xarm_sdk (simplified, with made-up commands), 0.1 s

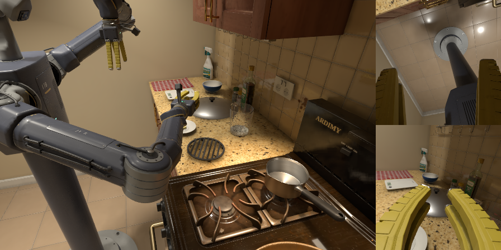R 656 21 238, 55 83 3, 83 -56 4, 24. L 354 91 385, 0 0 -100, -19 -98 0, 110. Camera 392 -870 623, 23 83 -50, 96 -27 -2
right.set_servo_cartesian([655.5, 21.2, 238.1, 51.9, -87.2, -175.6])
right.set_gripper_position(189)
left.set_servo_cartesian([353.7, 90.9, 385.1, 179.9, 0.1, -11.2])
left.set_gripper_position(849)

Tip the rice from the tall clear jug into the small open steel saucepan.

right.set_servo_cartesian([677.8, 37.5, 218.1, 78.0, -89.1, -211.7])
right.set_gripper_position(182)
left.set_servo_cartesian([353.9, 91.0, 385.0, 179.9, 0.0, -11.2])
